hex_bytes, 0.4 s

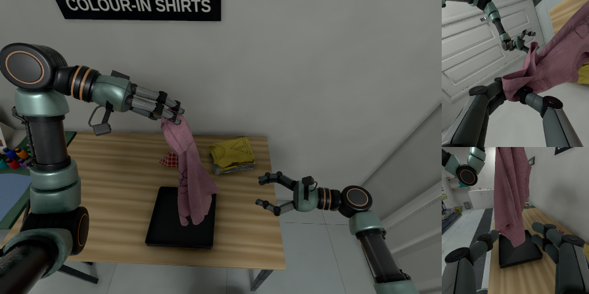R 123 551 307, -96 17 24, 24 0 97, 54, tips 0 -36 146, 12 35 147, -12 35 147. L -95 284 334, 88 48 4, -43 75 49, 0, tips 0 2 141, 12 -5 145, -12 -7 145. Base. Head 0 49. Camera 1703, 0 75 66, 100 0 0

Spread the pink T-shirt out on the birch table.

7E87DC8247F57F780D9028008008008008008008008008007F57FC7FC80C7FC93FFFF800800800800800800800800800800800800800800
